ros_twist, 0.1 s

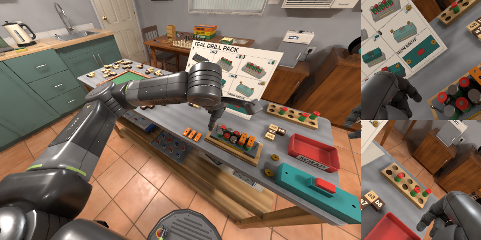R 462 -336 151, 0 0 -100, 98 -17 0, 14, tips 15 26 124, 15 66 125, 6 44 75, -10 40 66, -21 39 60. L 456 5 85, -1 0 -100, -95 30 0, 39, tips 15 -10 125, 14 -84 125, 6 -43 74, -10 -40 66, -22 -40 59. Base. Head 18 40. Camera 135 25 416, 64 24 -73, 31 -95 -4

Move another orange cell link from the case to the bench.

right_twist: {linear: {x: -0.003, y: -0.002, z: 0.001}, angular: {x: 0.00, y: 0.00, z: 0.00}}
right_gripper: {position: 0.014}
right_thumb: {thumb_x: 0.000, thumb_y: 0.000, thumb_z: 0.000}
right_index: {index_x: 0.000, index_y: 0.000, index_z: 0.000}
right_middle: {middle_x: 0.000, middle_y: 0.000, middle_z: 0.000}
right_ring: {ring_x: 0.000, ring_y: 0.000, ring_z: 0.000}
right_little: {little_x: 0.000, little_y: 0.000, little_z: 0.000}
left_twist: {linear: {x: -0.012, y: -0.216, z: -0.007}, angular: {x: 0.00, y: 0.00, z: 0.00}}
left_gripper: {position: 0.039}
left_thumb: {thumb_x: 0.000, thumb_y: 0.000, thumb_z: 0.000}
left_index: {index_x: 0.000, index_y: 0.000, index_z: 0.000}
left_middle: {middle_x: 0.000, middle_y: 0.000, middle_z: 0.000}
left_ring: {ring_x: 0.000, ring_y: 0.000, ring_z: 0.000}
left_little: {little_x: 0.000, little_y: 0.000, little_z: 0.000}
cmd_vel: {linear: {x: 0.000, y: 0.000}, angular: {z: 0.00}}
head: {pan: 0.00, tilt: 0.00}
